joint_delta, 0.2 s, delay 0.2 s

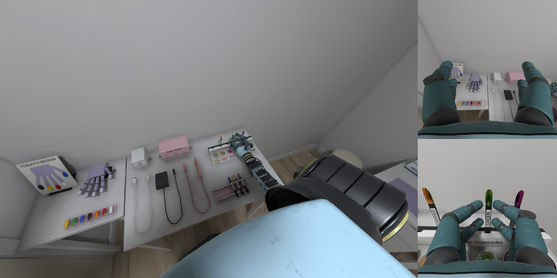R joints -10 17 13 64 5 31 103, 494 -477 887, 97 -23 -1, -23 -97 3, 15, tips 19 -15 131, 19 17 131, -19 15 132, -19 -15 131. L joints 8 40 40 142 71 -88 104, 437 317 1331, 88 -31 -37, -27 -95 14, 112, tips 19 66 131, 19 -66 131, -19 -66 131, -19 66 131. Torso joints 839. Base. Head -33 50. Camera 117 -41 1535, 54 -35 -76, -54 -84 0

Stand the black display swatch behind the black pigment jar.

R476498505533502479499501t500499500i500499500m500501500r500499500 B500500500
